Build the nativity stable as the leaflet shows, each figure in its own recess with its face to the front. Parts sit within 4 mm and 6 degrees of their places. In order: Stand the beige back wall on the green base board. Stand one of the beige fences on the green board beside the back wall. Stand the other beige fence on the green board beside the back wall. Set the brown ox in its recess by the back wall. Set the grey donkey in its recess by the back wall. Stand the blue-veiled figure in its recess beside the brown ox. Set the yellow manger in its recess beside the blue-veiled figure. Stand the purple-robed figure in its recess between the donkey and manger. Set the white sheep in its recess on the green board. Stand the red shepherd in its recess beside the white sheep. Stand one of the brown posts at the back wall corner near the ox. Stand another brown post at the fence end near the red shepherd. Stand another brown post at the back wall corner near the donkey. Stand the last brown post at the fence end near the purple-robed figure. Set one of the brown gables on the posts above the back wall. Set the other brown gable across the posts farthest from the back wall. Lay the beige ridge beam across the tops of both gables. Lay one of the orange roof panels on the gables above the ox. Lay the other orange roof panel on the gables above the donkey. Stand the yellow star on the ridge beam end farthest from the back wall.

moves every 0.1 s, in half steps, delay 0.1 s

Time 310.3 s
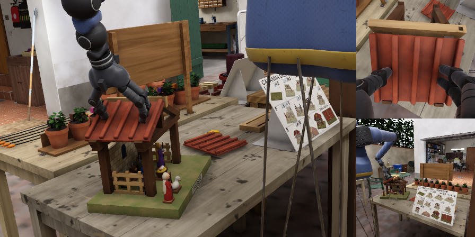C515 R452570530514589543595500470103t500435677i515561678m485561678e491424557

Rt500495500i500505500m500505500
Rt500497500
Rt500499500
hold
R502494498
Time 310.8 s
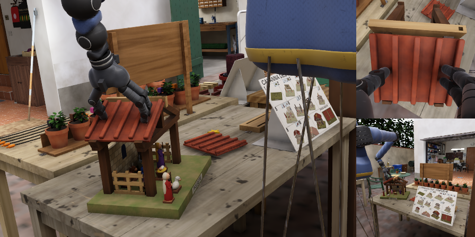C515 R452570530514589544595500470112t500432677i515566678m485566678e491424557

R502476494
R504454494500502500500
R517434513498504502500
R535422540496506504500
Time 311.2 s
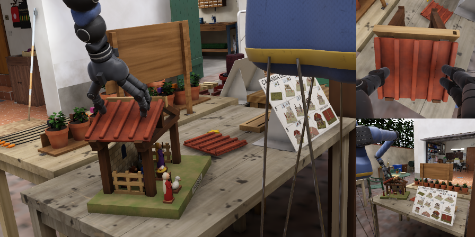C515 R453562531514589543595500469112t500432677i515566678m485566678e494418560

R550416567494506504500e568428588
R559420582492508504500e580424593
R562440586490512507500e588430595
R562466588491516509500e590454598
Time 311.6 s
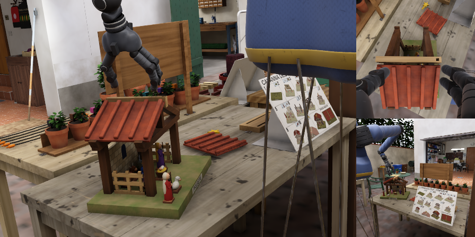C515 R464547546512592538593503463112t500432677i515566678m485566678e510402578

R562504586489516509500
R562536588489518509500
R562558590488518507500
R562566588488516507500e589550603
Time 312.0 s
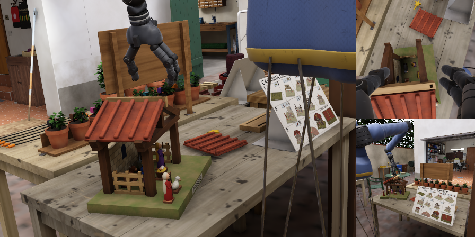C515 R477553565510595529587506452112t500432677i515566678m485566678e528405601

R564568586488516507500e592548594
R564568586491516509500
R562568588491516509500
R562572588490514507500
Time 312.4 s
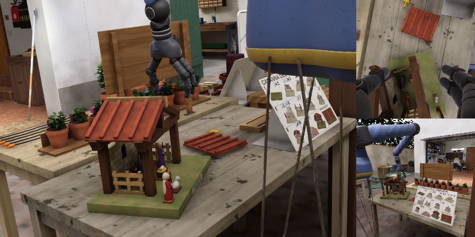C515 R490568584507598520581506442112t500432677i515566678m485566678e548416620

R560578586490514507500e598562568
R555584579488516507500e594566558
R553588575488516507500e589570550
R553592575490516507500
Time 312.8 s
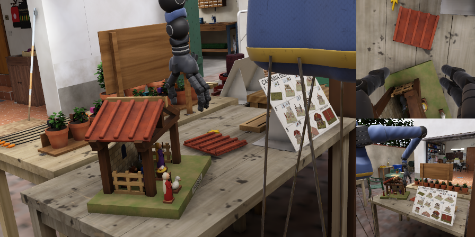C515 R502586601505599511574503432112t500432677i515566678m485566678e568429632

R553588575490514507500
R555586577490514505500
R555578577492512504500e606596533
R555570575494510504500
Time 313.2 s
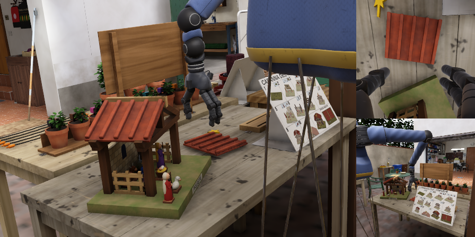C515 R512603615504600504567501426112t500432677i515566678m485566678e581440638

R550560569494508504500e599590518
R540552558496506504500e589588510
R533546540498504502500e568582504
R517538523e536554500
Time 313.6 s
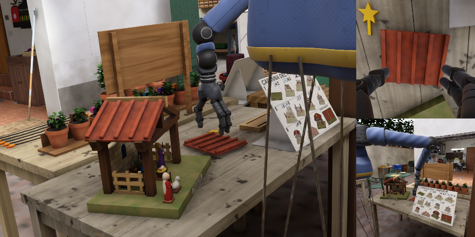C515 R522616629502600499563498422112t500432677i515566678m485566678e601459642

R506520508502502500500e510532497
R500506500502502500500e504510500
hold
R502498496
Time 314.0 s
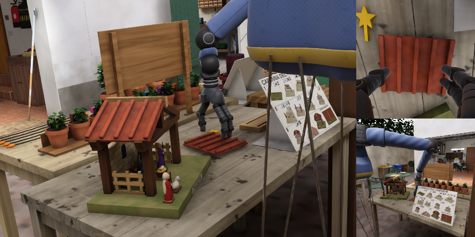C515 R523621631501600499562499422112t500432677i515566678m485566678e606466642

hold
hold
hold
R498496496
hold
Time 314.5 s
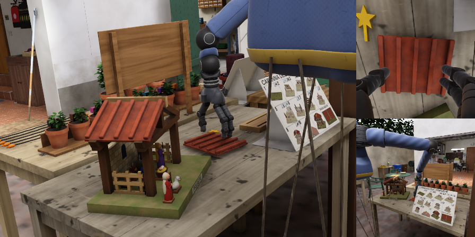C515 R523621631501600499562499422112t500432677i515566678m485566678e606465642

hold
R500498498
hold
R500506498
R500526498
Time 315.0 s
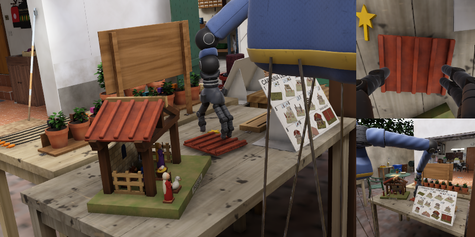C515 R523621631501600499562499422112t500432677i515566678m485566678e605466642

R502540496e501546492
R502538496500500502500e509550491
R500526498e508536494
hold
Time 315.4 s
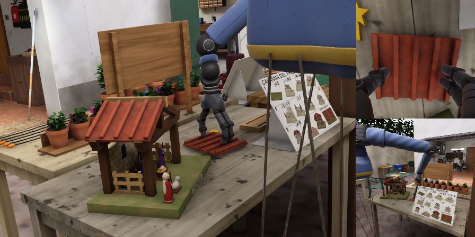C515 R523627631501600499562498422112t500432677i515566678m485566678e606472641

hold
hold
Rt500506500i500495500m500495500
hold
Rm500495500
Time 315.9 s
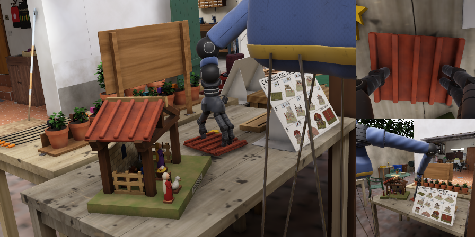C515 R523629631501600499562499422111t500432677i515567678m485566678e606474641

Ri500495500m500495500
Ri500494500m500495500
Rt500497500m500494500
Ri500494500m500494500
Ri500494501m500499501
Ri500494501
Ri500499501
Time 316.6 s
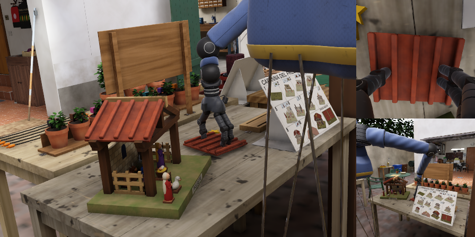C515 R523629631501600499562499422103t500433677i515559678m485559678e606474641

Rt500510500i500494500m500494500
Rt500518500i500488500m500487500
Rt500524499i500482499m500482499
Rt500522499m500482499
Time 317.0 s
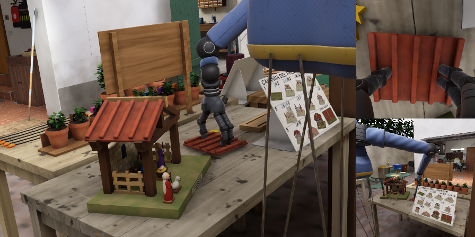C515 R523629631501600499562498422098t500437677i515558678m485558678e606474641

R502494498t500522499i500481499m500481499
R502484498
R500472496
R500464496
R500466498
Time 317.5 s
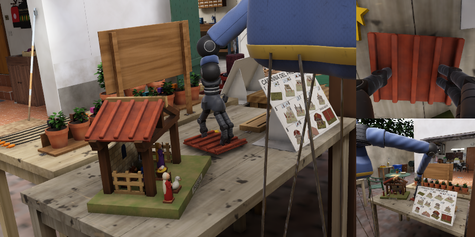C515 R523626631501600499562499422098t500437677i515558678m485558678e608472641

hold
hold
hold
hold
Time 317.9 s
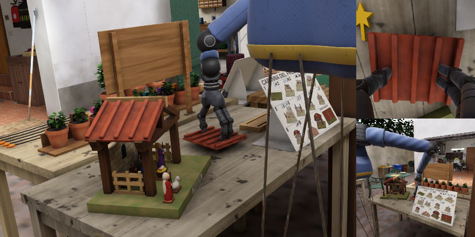C515 R523623631501600499562499422098t500437677i515558678m485558678e608471641

R493470490500498500500
R485442483498496500500
R472412474496494500500e492458504
R464398464494494500500e488450505
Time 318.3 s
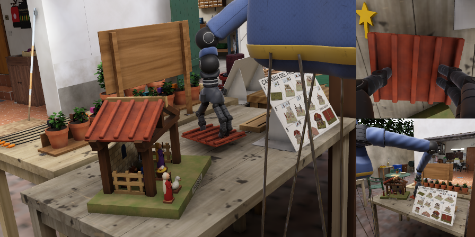C515 R522618630500600499563499423098t500437677i515558678m485558678e609468642

R457390459494490502500e488442505
R453388455492488503500
R449384453488484503500
R447390449484480505500
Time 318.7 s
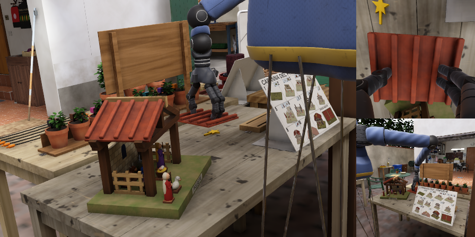C515 R513596622499600495568497427098t500437677i515557678m485558678e607456643

R438402442482476507500e476460500
R430414434482474507500
R421428427483474509500
R417440423481474511500
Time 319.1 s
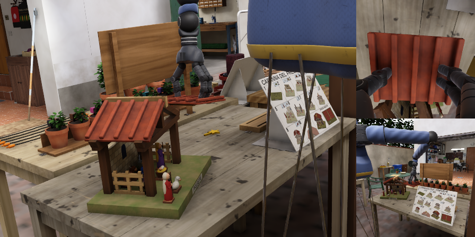C515 R501576610496599483579493440098t500437677i515557678m485557678e601447642

R417438425479472513500e453490493
R423440429481472515500e457490493
R423452429483474515500e451500489
R427474428485478515500e451514489
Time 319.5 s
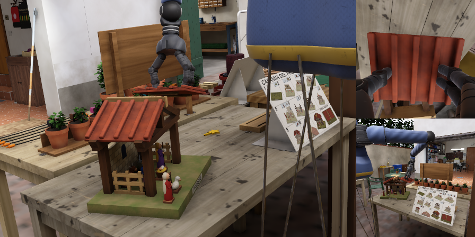C515 R484564595492595469590494457098t500437677i515557678m485557678e591444641

R434498436487484511500e449524491
R447510451491490509500
R468524468494494506500
R487526485
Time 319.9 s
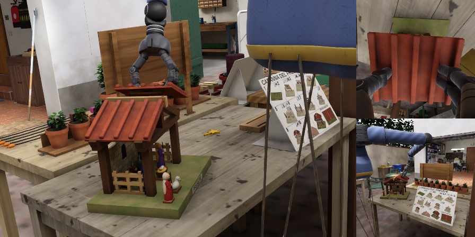C515 R470562582490591459595497470098t500437677i515557678m485557678e580447638

R500518494
hold
hold
hold
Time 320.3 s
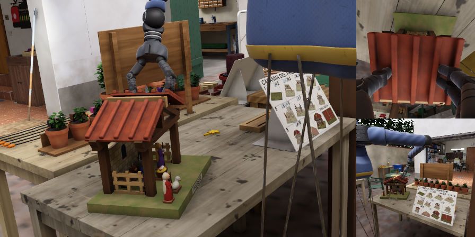C515 R468567580489590458596498471098t500437677i515557678m485557678e579451638

R498498494
R497500490
R497502488
R499502486
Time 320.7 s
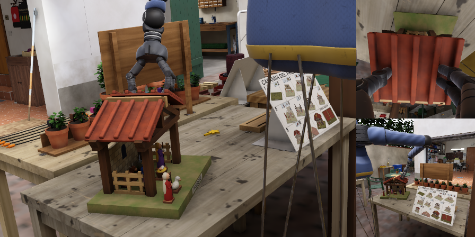C515 R468567580489590458596499471098t500437677i515557678m485557678e578451638

R499504488
R499506490
R497508492
R498508494
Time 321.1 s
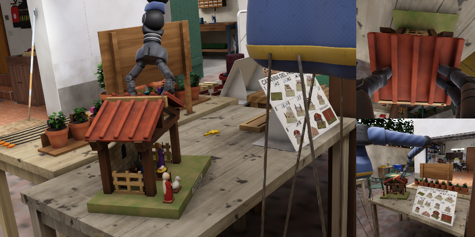C515 R468569578489590458596498471098t500437677i515557678m485557678e577452637

R500506494
R500504496
R500500498
R500500500
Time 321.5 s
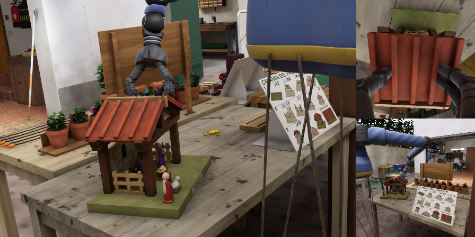C515 R467571577489590458596498471098t500437677i515557678m485557678e577454637

R502498500
hold
R500496498500500500500
hold
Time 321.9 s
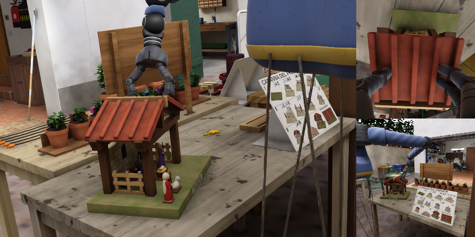C515 R468571577489590458596498471098t500437677i515557678m485557678e577454637

R500498498t500517500i500487500m500487500
Rt500506500i500496500m500496500
R500496496t500499500i500501500m500501500
Rt500498500i500502500m500502500
Rt500497500i500503500m500503500
Rt500496500i500504500m500504500
Rt500497500i500505500m500505500
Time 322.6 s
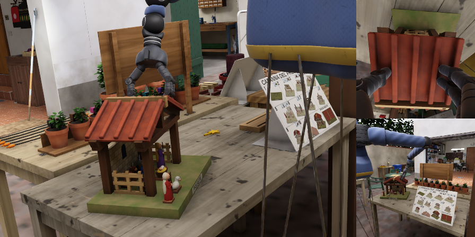C515 R467571577489590458596498471103t500434677i515560678m485560678e577454637

Rt500499500
Rt500502500
hold
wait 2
R507478512
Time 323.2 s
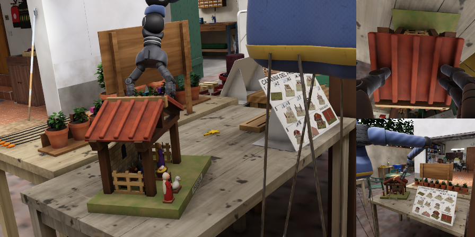C515 R467571577489590458596498471109t500433677i515565678m485565678e577454637

R511462523
R509468517
R504488502
hold
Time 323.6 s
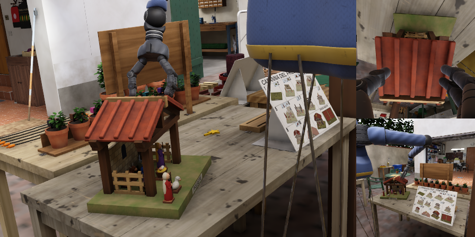C515 R469566581488590458596499471109t500433677i515565678m485565678e580451638

hold
hold
hold
Rt500499500i500502500m500502500
Rt500493502i500508501m500508501
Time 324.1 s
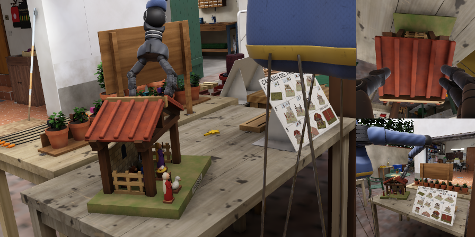C515 R469566581489590458596498471109t500433677i515565678m485565678e580451638

Rt500485502i500514502m500517501
Rt500482501i500515501m500520500
Rt500484499i500517499
Rm500509499
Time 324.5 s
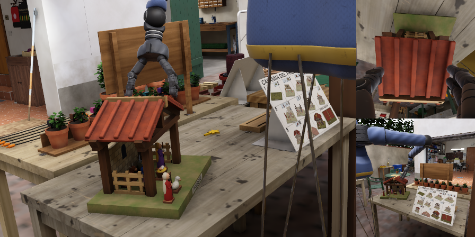C515 R469566581489590458596498471149t500413678i515584679m485586679e580451638

Rt500494499
Rt500498499
hold
R502496502t500509500i500492500m500491500
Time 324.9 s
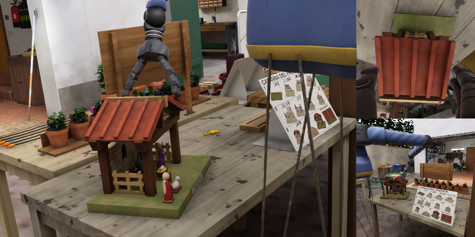C515 R469566581489590458596498471152t500408677i515590678m485591678e580451638

R507492512502500500500t500512500i500488500m500488500
R513490523502502498500t500511500i500489500m500489500
R520490533504502498500t500508499i500490499m500489499e516484507
R527494542504502498500t500506499i500489499m500489499e522482507
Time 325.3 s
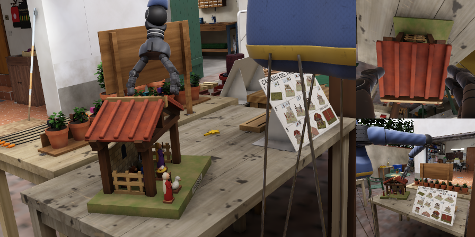C515 R471565585489590459595498470134t500421677i515577679m485578678e582450639

R533496552506504498500t500506500i500489500m500489500
R538504558506504496500t500506500i500488500m500488500
R538510564508504496500t500507500i500488500m500487500
R538522564510506495500t500508500i500488500m500488500
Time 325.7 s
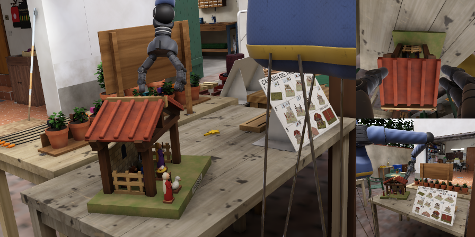C515 R478565597490592462595497468111t500429677i515563678m485562678e588446640

R538530562510506493500t500509500i500488500m500488500
R536536558510506493500t500509500i500488498m500488497
R534538558512508493500t500509500i500488493m500488492
R536538556512508495500t500509500i500488487m500487485e514504503
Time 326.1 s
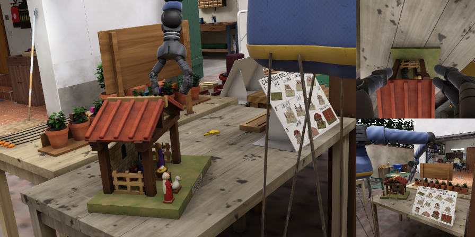C515 R487574612492595470592495462081t500441677i515545675m485544674e594448641

R538536556510506495500t500510500i500488485m500488486
R538532560510506495500t500510498i500489490m500490491
R538530564510506495500t500512490i500497495m500497496
R540530562510506495500t500512485i500498498m500497499
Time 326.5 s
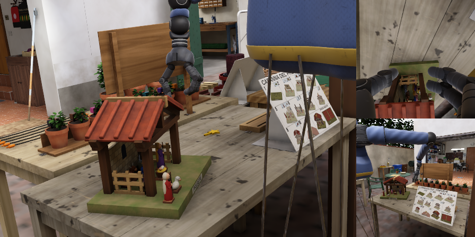C515 R494580624494597475591495458057t500452675i515532661m485532661e597448642

R540530562510506497500t500512485i500498499
R538530562512506497500t500510491
R538532562512508495500t500503502i500497499m500497499
R536534558510506495500t500494505i500499500m500499500e504512500
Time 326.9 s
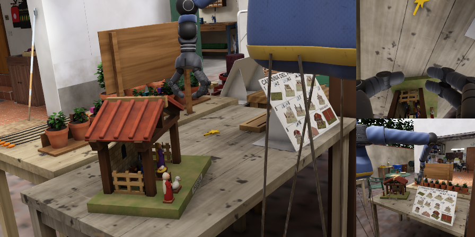C515 R502587638495598482589496454040t500468659i515530660m485530660e602450642

R536538556510506495500t500499498e502514500
R534542556512508497500t500502495e500518502
R535546554512508497500t500504496
R533544552512506497500t500503499
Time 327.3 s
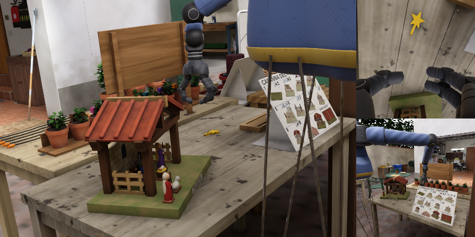C515 R510597650497599489586496449040t500467659i515529660m485529660e603453643

R535554550510506497500
R531552550510506497500
R531548550508504497500t500501500
R531548546508504497500
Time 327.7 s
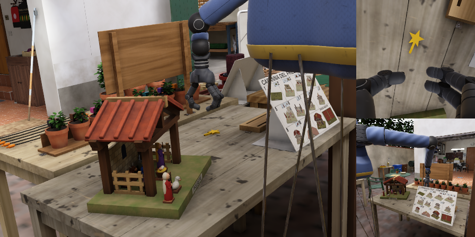C515 R517608662499600494584498446038t500469658i515529660m485529660e604458642

R529544546508504499500
R527542540
R524538537504502500500
R520534529504502500500
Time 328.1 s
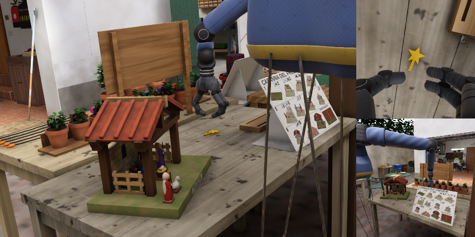C515 R523619673500600498583499444037t500469659i515529660m485529660e604466642

R515530523506502500500
R509524517
R506522508
R504516500
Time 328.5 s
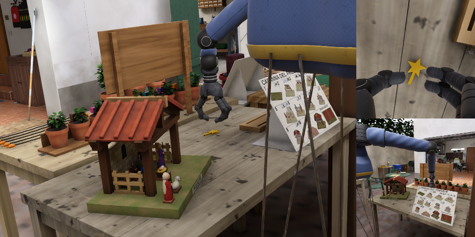C515 R525625677500600500582500443037t500469659i515529660m485529660e603469641

hold
hold
hold
R500496498
R500500498
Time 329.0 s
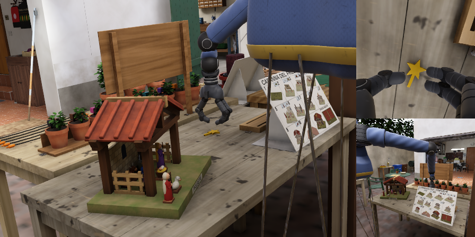C515 R526627677500600500582500443037t500469659i515529660m485529660e603471641

R498512496
R498528496e472524494
R500538496498500498500
R500538498
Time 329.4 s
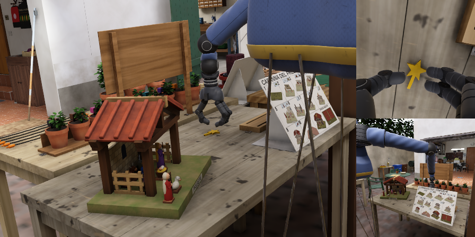C515 R525631677500600500582499443037t500469659i515529660m485529660e599474640

R500530496
R502520498
hold
R500500498
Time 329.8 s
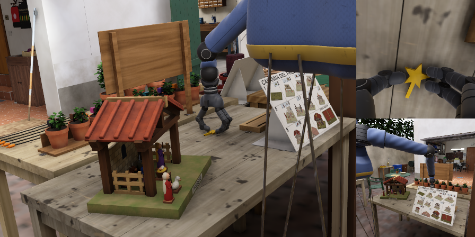C515 R525637677501600499582498443037t500469659i515529660m485529660e597477639

hold
hold
Rt500504500i500496500m500496500
Rt500505500i500495500m500495500
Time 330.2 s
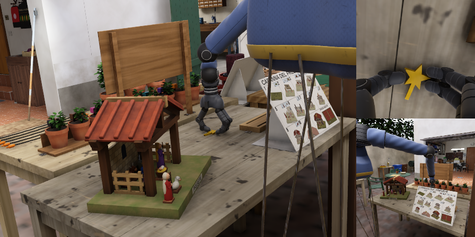C515 R525638677501600499582499443036t500470659i515529660m485528660e597478639

Ri500495500m500495500
Rt500503500i500495500m500495500
Rt500502500i500495500m500495500
Rt500503500i500495500m500495500
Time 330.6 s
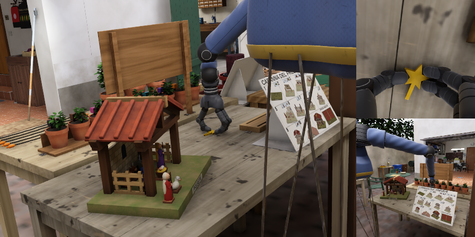C515 R525638677501600499582499443026t500474659i515523660m485522660e597478639

Rt500503500i500495500m500495500
Rt500499500i500495500m500499500
Rt500501499i500499499m500499499
Rt500504497i500498498m500497498
R500496496t500507497i500498498m500496498
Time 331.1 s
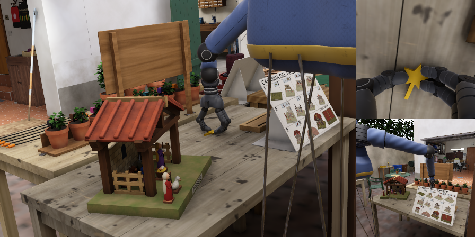C515 R525638677501600499582499443022t500474659i515519660m485519660e597478639

R500486496i500497498
R500474498t500507497i500495498m500495498
R502466498t500507497i500495499
R502468496
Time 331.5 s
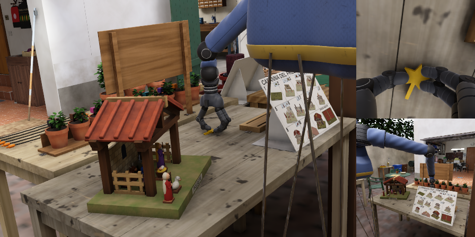C515 R525635677501600499582499443021t500476659i515519659m485519660e598476639

R502478498
hold
hold
hold
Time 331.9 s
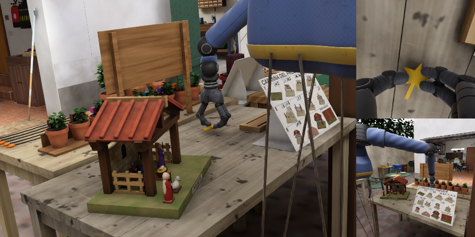C515 R525631677501600499582499443020t500476659i515519660m485518659e600473640

R492472493502510504500
R481444485503520508500
R471422480503532512500
R462416472501540516500
